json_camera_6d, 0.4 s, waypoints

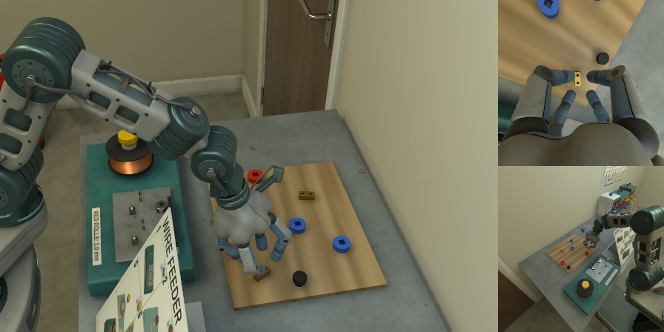R 21 167 1133, 29 71 64, -8 69 -72, 36, tips 0 -28 158, 27 0 158, 0 27 158, -27 0 158. Base. Camera 959, 2 -74 -67
{"arm": {"position": [0.021, 0.167, 1.133], "rotation": [0.954, -0.158, -0.254, -0.079, 0.687, -0.722], "gripper": 0.036, "thumb": [0.000, -0.028, 0.158], "index": [0.027, 0.000, 0.158], "middle": [0.000, 0.027, 0.158], "ring": [-0.027, 0.000, 0.158]}, "base": [0.000, 0.000, 0.000]}

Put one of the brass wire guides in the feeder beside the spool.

{"arm": {"position": [0.026, 0.189, 1.153], "rotation": [0.997, 0.060, -0.054, -0.081, 0.669, -0.739], "gripper": 0.036, "thumb": [0.000, -0.028, 0.158], "index": [0.027, 0.000, 0.158], "middle": [0.000, 0.027, 0.158], "ring": [-0.027, 0.000, 0.158]}, "base": [0.000, 0.000, 0.000]}
